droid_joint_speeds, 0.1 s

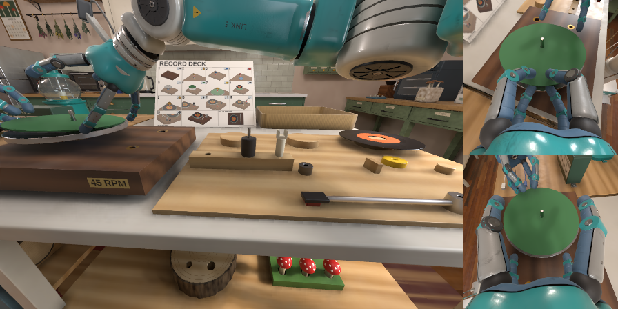R joints 86 12 -61 73 -106 42 -41, 523 207 135, 26 79 -55, 55 -59 -59, 126, tips 0 -73 123, 73 0 123, 0 71 123, -74 0 123. L joints 43 53 -4 70 -73 96 -114, 537 360 105, 14 -83 -54, -65 -49 59, 26, tips 0 19 123, 19 0 123, 0 -21 124, -21 0 123. Torso joints 349. Base. Head -8 23. Camera 170 -13 155, 91 -13 -40, -15 -99 0

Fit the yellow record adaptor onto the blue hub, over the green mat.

[0.06, 0.15, 0.06, 0.20, 0.03, 0.11, 0.10, 0.00, 0.000, 0.000, 0.000, 0.000, 0.000, 0.000, 0.000, 0.000, 0.000, 0.000, 0.000, 0.000, 0.00, 0.07, 0.03, -0.06, 0.05, 0.07, -0.04, 0.46, 0.000, 0.046, 0.000, 0.043, 0.000, 0.000, 0.000, -0.038, -0.001, -0.043, 0.000, -0.002, 0.000, 0.000, 0.000, 0.00, 0.00, 0.00]
